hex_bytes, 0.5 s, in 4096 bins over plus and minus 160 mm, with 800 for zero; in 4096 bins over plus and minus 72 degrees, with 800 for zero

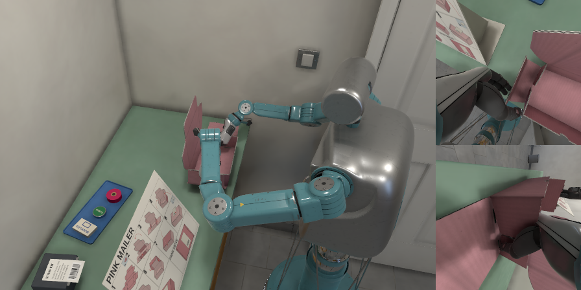R -11 1245 1344, -72 66 21, -16 13 -98, 0, tips 16 38 123, 21 50 125, 3 49 124. L 4 1131 1064, 38 74 55, 42 -67 62, 45, tips 15 -17 125, 21 -77 125, 4 -77 125. Base. Camera 2085, 1 68 73, 100 -1 0

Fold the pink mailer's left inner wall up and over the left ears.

800800800800800800FFF7EE7FA8008008008007FF80D80D9DBB97A37800800800896800800800800800800800800800800800800
